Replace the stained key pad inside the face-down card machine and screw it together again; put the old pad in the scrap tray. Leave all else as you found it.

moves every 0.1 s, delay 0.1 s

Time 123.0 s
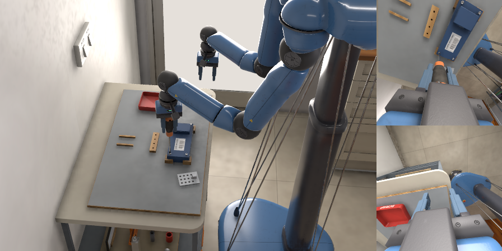C542 R522843715500600500599500490050e576783657 L482821605500600500590500545033e549777564

L501502500500442500500
L501502500500442500500
L501502500500441500500
L501502500500441500500
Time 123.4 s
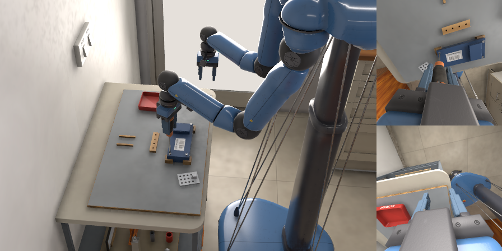C542 R522843715500600500599500490050e576783657 L482821605500600500533500595033e549777564

L500502500500442500500
L500502500500442500500
L500502500500441500500
L500502500500441500500
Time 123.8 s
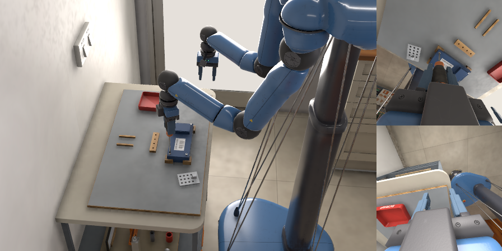C542 R522843715500600500599500490050e576783657 L482821605500600500438500578033e549777564

L500502500500442500500
L500502500500442500500
L500502500500441500500
L500502500500441500500
